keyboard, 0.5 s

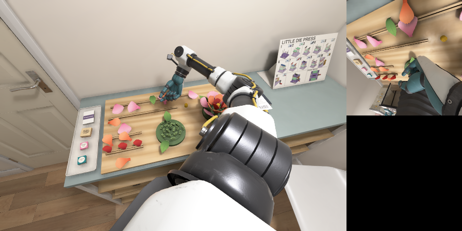R -58 522 504, -66 18 -73, 11 98 14, 7, tips 15 31 124, 15 62 126, 6 44 74, -10 40 66, -22 39 59. Base. Head -53 53. Camera 691, 0 80 60, 100 0 0

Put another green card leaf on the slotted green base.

> d51 f88 s8 k1 e6 l7 x1
